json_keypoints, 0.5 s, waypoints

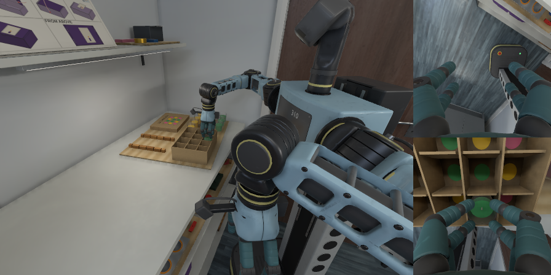R 343 -337 99, 0 0 -100, -33 -94 0, 21, tips 19 -18 130, 19 19 131, -19 18 130, -19 -19 130. L 331 330 209, 0 0 -100, 0 -100 0, 76, tips 19 46 131, 19 -46 131, -19 -46 131, -19 46 131. Base. Camera 423 534 555, -7 -87 -48, -100 8 1
{"right": {"points": [342.7, -336.9, 219.1, 349.6, -317.9, 99.1, 336.3, -356.2, 99.2], "thumb": [19.3, -18.2, 130.1], "index": [18.6, 18.5, 130.5], "middle": [-18.6, 18.5, 130.3], "ring": [-18.6, -19.1, 130.2]}, "left": {"points": [331.6, 330.4, 328.8, 331.2, 281.9, 208.9, 331.3, 378.4, 208.7], "thumb": [18.6, 46.4, 131.2], "index": [18.6, -46.3, 131.0], "middle": [-18.6, -46.1, 131.2], "ring": [-18.6, 46.2, 131.5]}, "base": [0.0, 0.0, 0.000]}

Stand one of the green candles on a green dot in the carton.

{"right": {"points": [341.6, -336.6, 211.6, 350.9, -312.1, 91.6, 333.7, -361.4, 91.6], "thumb": [18.2, -24.4, 131.2], "index": [18.6, 24.7, 131.5], "middle": [-18.6, 24.5, 131.3], "ring": [-18.6, -24.3, 131.3]}, "left": {"points": [331.9, 330.5, 328.7, 331.6, 282.3, 208.8, 331.7, 378.4, 208.6], "thumb": [18.6, 46.2, 131.3], "index": [18.6, -46.0, 131.1], "middle": [-18.6, -46.8, 131.5], "ring": [-18.6, 46.6, 131.5]}}
